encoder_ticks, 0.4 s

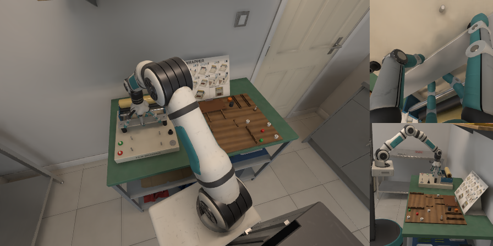R joints -9 40 87 2 52 22, 658 103 120, 0 3 -100, 97 -25 -1, 50, tips 0 -34 146, 100 -34 139, 18 26 146, -19 27 147, -94 -34 142. Torso joints 697. Base. Camera 11 153 819, 57 -29 -77, -45 -89 0
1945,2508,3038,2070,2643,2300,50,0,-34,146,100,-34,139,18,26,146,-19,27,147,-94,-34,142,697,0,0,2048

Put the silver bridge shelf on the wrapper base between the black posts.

1945,2516,3040,2072,2632,2298,35,0,-20,141,98,-32,141,13,11,140,-19,12,142,-90,-30,144,697,0,0,2048
